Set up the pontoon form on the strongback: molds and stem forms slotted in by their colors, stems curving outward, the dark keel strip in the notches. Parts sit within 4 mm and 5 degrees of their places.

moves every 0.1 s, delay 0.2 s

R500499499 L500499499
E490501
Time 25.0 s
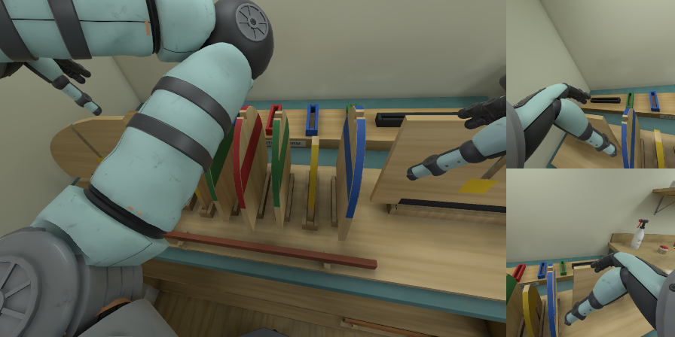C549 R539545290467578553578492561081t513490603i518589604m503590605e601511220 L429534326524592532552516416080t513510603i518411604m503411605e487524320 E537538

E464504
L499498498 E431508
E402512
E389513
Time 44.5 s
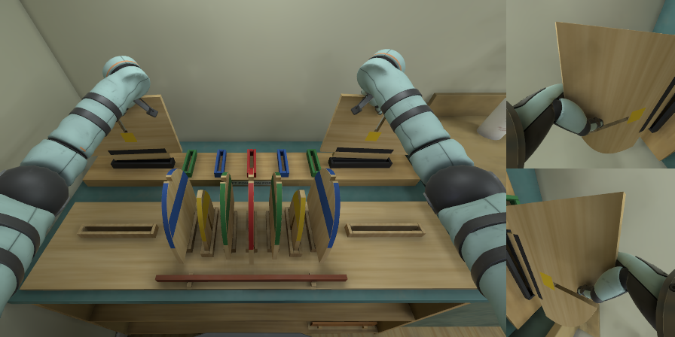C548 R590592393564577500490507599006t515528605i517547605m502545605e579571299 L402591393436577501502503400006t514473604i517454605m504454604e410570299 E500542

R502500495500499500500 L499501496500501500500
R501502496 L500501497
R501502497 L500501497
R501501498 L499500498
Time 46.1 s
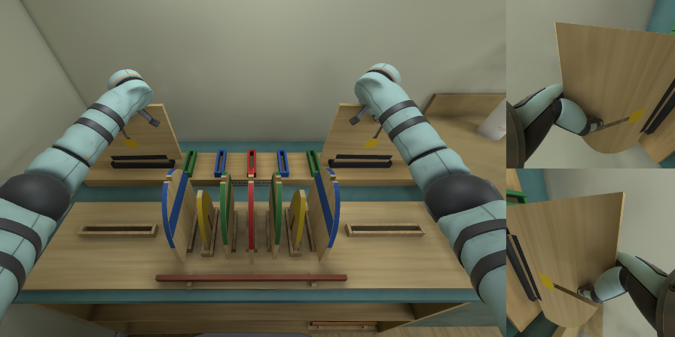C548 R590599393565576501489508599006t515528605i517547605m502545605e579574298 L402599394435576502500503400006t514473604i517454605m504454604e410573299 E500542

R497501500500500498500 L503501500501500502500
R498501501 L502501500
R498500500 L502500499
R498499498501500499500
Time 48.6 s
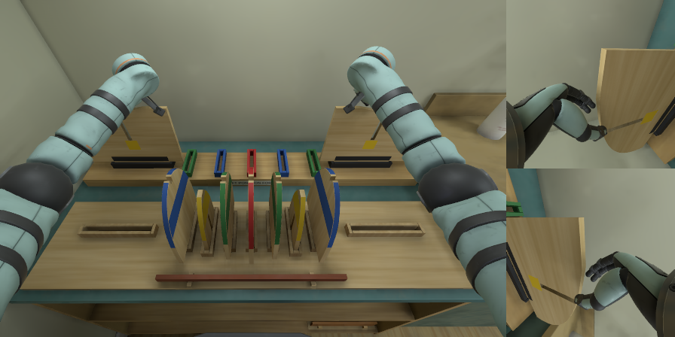C548 R582586392567574505484507598036t513515604i517563605m503563605e579573299 L410587393433574506494503400036t513485604i517437605m503437605e409571299 E500542

R464497459501479500500 L537497460500523501500
R464499460501478501500 L536498460500523501500
R464499461501479501500 L536499461500523501500
R464499460501479501500 L537499461499523500500
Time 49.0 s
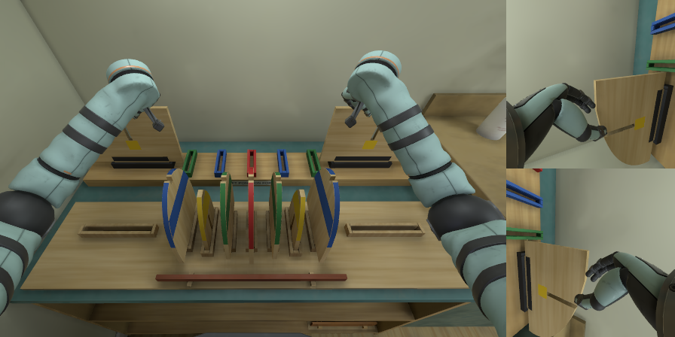C548 R566583377562574527456505590036t513515604i517563605m503563605e585586291 L426583378437573528463504407036t513485604i517437605m503437605e400580291 E500542

R465499460500478500500 L537499461499523500500e487505488
R465499460500478500500e508510488 L537500461500523501500
R465501460501479501500 L536501461500523501500
R465503461501478501500 L536502461499523501500
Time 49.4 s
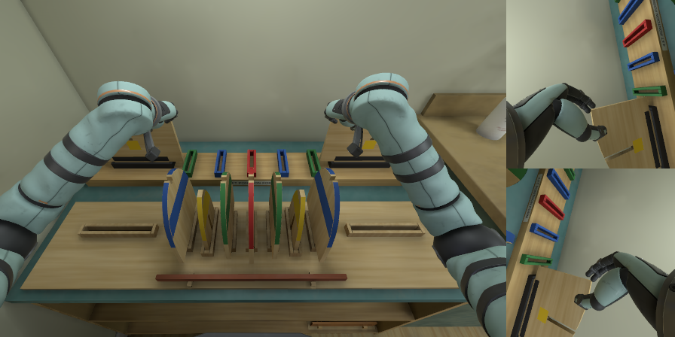C548 R550583361550573546429503571036t513515604i517563605m503563605e588592285 L442583362449572548433503425036t513485604i517437605m503437605e394583285 E500542

R464505461500478501500 L536504461499523500500
R465507461500478500500 L536507461499523500500
R465508462501478500500 L536508462500523501500
R465509462501479501500e496514489 L535509463500523501500
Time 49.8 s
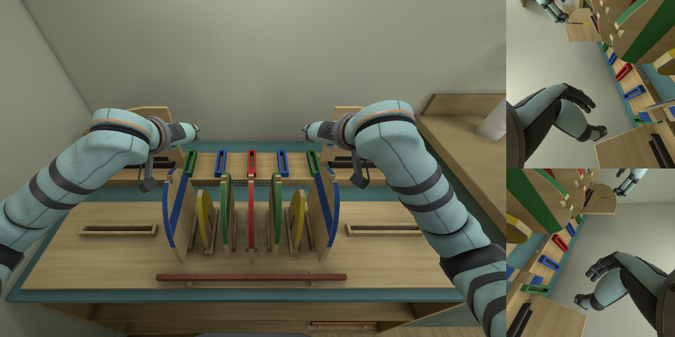C548 R534585345532572561411502545036t513515604i517563605m503563605e590597280 L458585346468571563412502452036t513485604i517437605m503437605e392586281 E500542

R466509463500479501500e494514490 L534509464499522500500
R469508466501480501500 L532508466499521500500
R474507471501484501500 L527506472500518500500
R481505479500488501500 L520504479500513500500e506508499
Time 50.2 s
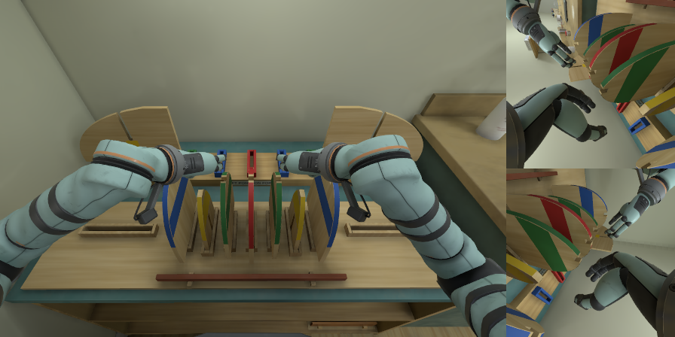C548 R519589330511571570401501515036t513515604i517563605m503563605e588602276 L474589330488570570401500483036t513485604i517437605m503437605e393589280 E500542

R489502488500493500500 L512503487500508500500
R496500494500497500500 L505501495
hold
R500499499
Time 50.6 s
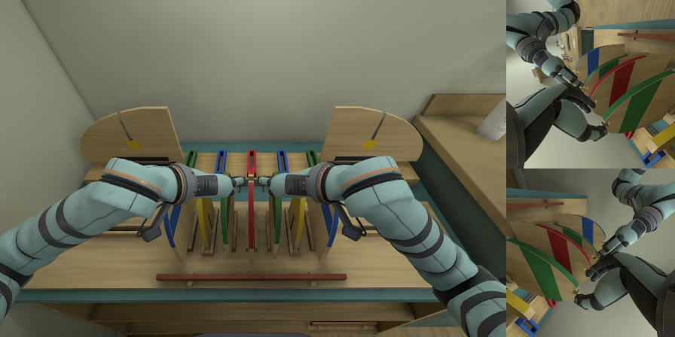C548 R511591323501570571400501500036t513515604i517563605m503563605e587604275 L481591323500570571400500500036t513485604i517437605m503437605e395592280 E500542

L500498499
hold
hold
R500499500 L500498500
hold
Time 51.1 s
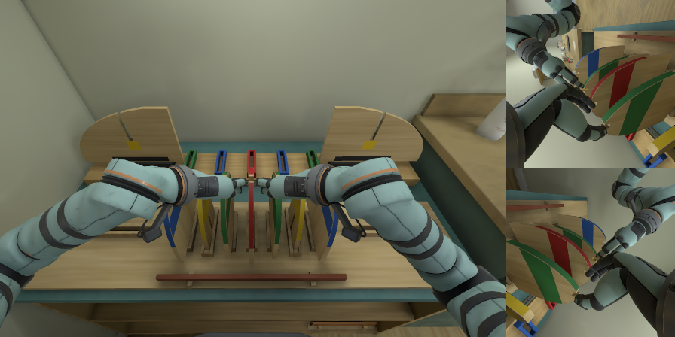C548 R511591322500570571400500500036t513515604i517563605m503563605e587604275 L481591323500570571400500500036t513485604i517437605m503437605e395592280 E500542

R500499500
hold
hold
R500507499t500503500i500497500m500498500 L500508500t500497500i500502500m500503500
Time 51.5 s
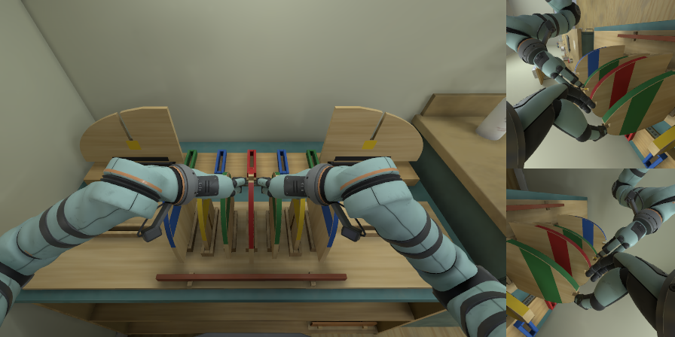C548 R511591323500570571400500500036t513515604i517563605m503563605e587604275 L481591323500570571400500500036t513485604i517437605m503437605e395592280 E500542

R499517501499500500500t500505500i500495500m500496500 L500518501499500500500t500495500i500505500m500505500
R498523501i500495500m500496500e496515483 L500523501m500505500
R499524501t500504500i500495500m500496500e496516481 L501524501t500496500i500505500m500505500
R499519501t500503500i500495500m500496500 L500520501t500497500i500505500m500505500
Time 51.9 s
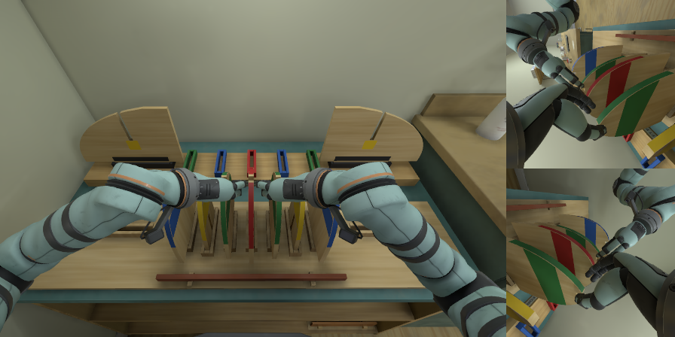C548 R511597323500571570400500500030t513518604i517560605m503561605e586608270 L481597324500571571400500500030t513482604i517440605m503440605e395596276 E500542

R499513500i500495500m500496500 L500513500t500497500m500505500
Rt500503500i500495500m500496500 L500506499t500497500i500505500m500505500
Rt500503500i500495500m500496500 Lt500497500i500505500m500505500
R501499499t500503500i500494500m500496500 Lt500496500i500505500m500505500
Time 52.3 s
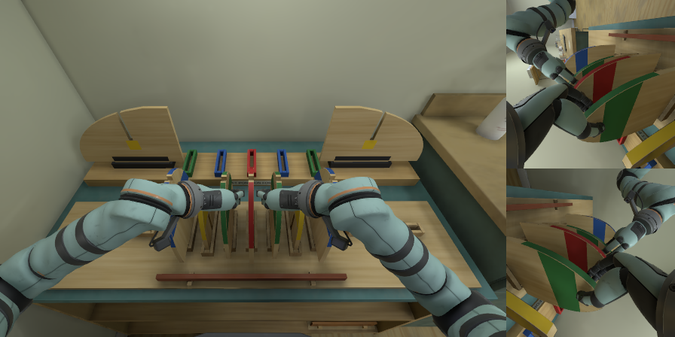C548 R510605324500571570400500500022t513521604i517554605m503556605e586611265 L481605324500571571400500500021t513479604i517445605m503446605e395599272 E500542

Rt500503500i500494500m500496500 Lt500496500i500505500m500505500
Rt500503500i500494499m500496500 Lt500496500i500505500m500505500
Rt500504500i500494499m500495500 Lt500496500i500505500m500505500
Rt500499500i500499499m500495500 Lt500501500i500506500m500500499
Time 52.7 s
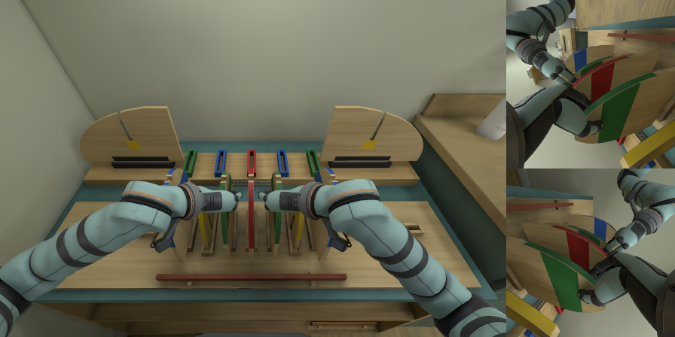C548 R510605324500571570400500500013t513524604i517548606m503551605e586611265 L481605324500571571400500500011t513475604i517451605m503452606e395599272 E500542

Rm500495500 Lt500494498i500504498m500502498
Rm500495500 Lt501482494i500510495m500506497
Rt500502500m501500500 Lt503471488i499515491m501509496
Rt501514497i500493498m501498499 Lt503471487i499517491m501510496
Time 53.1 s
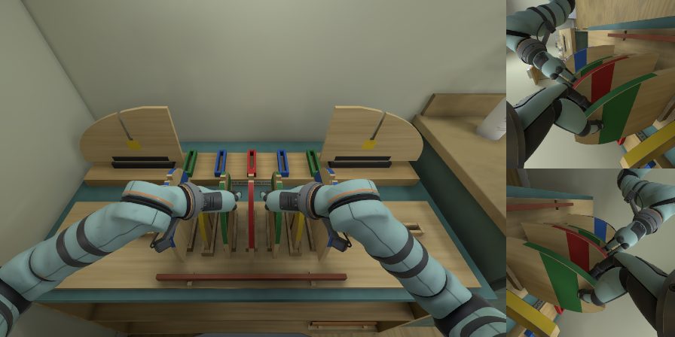C548 R510605324500571570400500500011t513523604i517546605m503546605e586611265 L481605324500571571400500500008t513475604i517454606m503454605e395599272 E500542

Rt502525491i499487494m501495496 Lm501510495
Rt503529487i499482491m500491494
Rt503527488
R500498499t503527488i500481491m500490495 Lt505473488
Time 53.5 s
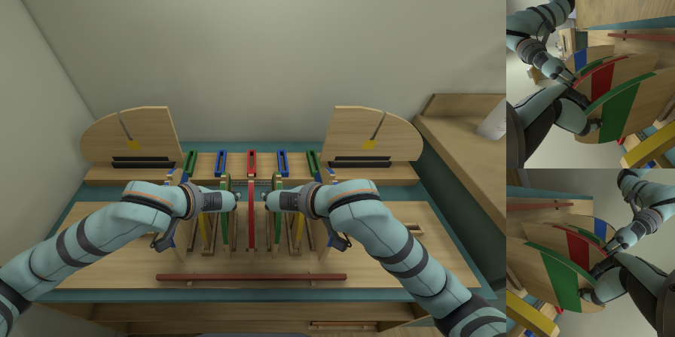C548 R510605324500571570400500500007t513527604i516545605m504546605e586611265 L481605324500571571400500500006t513473604i516454605m504454605e395599272 E500542

hold
hold
Lt504473488
hold
Lt503472488
hold
hold
hold
hold
Rt504527488
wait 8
R500486499502501501500 L501486499502501501500
R500472499504501502500 L501472499504502501500
R500463499506501503500 L500463499506502500500
